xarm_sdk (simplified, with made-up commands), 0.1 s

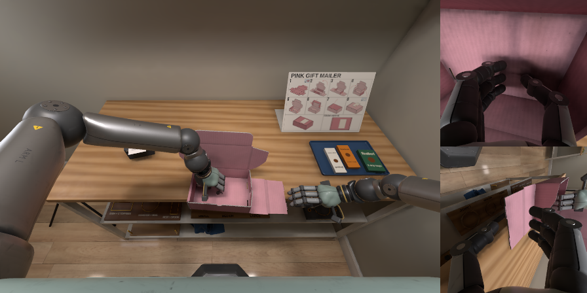R 401 -295 40, 7 82 -57, 4 57 82, 50, tips 0 -34 145, 23 33 146, 0 33 147, -23 32 147. L 472 25 25, 8 -20 -98, 11 98 -19, 23, tips 0 21 144, 23 -20 146, 0 -20 147, -23 -20 147. Base. Camera 127 -2 718, 63 0 -78, 0 -100 0
right.set_servo_cartesian([401.4, -295.3, 40.5, 125.1, 0.4, 175.7])
right.set_gripper_position(336)
right.move_thumb(0.0, -34.1, 144.7)
right.move_index(23.0, 33.1, 146.4)
right.move_middle(0.0, 33.4, 146.6)
right.move_ring(-23.0, 32.3, 147.0)
left.set_servo_cartesian([472.3, 25.4, 24.5, -169.0, 5.9, 175.0])
left.set_gripper_position(157)
left.move_thumb(0.0, 20.5, 144.3)
left.move_index(23.0, -19.9, 146.5)
left.move_middle(0.0, -20.4, 146.8)
left.move_ring(-23.0, -20.2, 146.9)
base.move(0.0, 0.0, 0.0)

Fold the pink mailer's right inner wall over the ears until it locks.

right.set_servo_cartesian([404.5, -275.2, 18.4, 125.2, 0.4, 175.6])
right.set_gripper_position(337)
right.move_thumb(0.0, -34.3, 144.8)
right.move_index(23.0, 33.4, 146.4)
right.move_middle(0.0, 33.0, 145.9)
right.move_ring(-23.0, 32.4, 147.0)
left.set_servo_cartesian([471.3, 25.4, 15.2, -168.4, 5.7, 175.0])
left.set_gripper_position(222)
left.move_thumb(0.0, 30.5, 148.4)
left.move_index(23.0, -19.8, 146.5)
left.move_middle(0.0, -20.3, 146.8)
left.move_ring(-23.0, -20.1, 147.0)
